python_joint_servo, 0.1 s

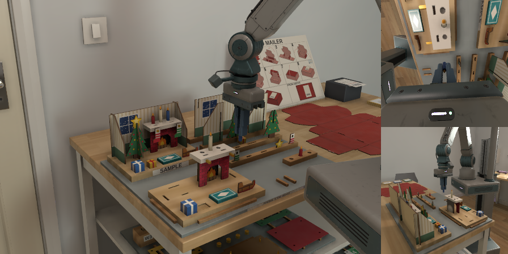R joints -46 23 -2 119 1 38 115, 365 300 149, 0 0 -100, 95 31 0, 8. Torso joints 540. Camera -577 711 549, 90 -26 -36, -27 -96 1
arm.servo_j([-0.801, 0.399, -0.030, 2.082, 0.018, 0.657, 2.011])
arm.gripper.move(0.008)
torso.move(0.540)

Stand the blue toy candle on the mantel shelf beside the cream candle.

arm.servo_j([-0.876, 0.428, -0.023, 1.996, 0.016, 0.713, 2.094])
arm.gripper.move(0.000)
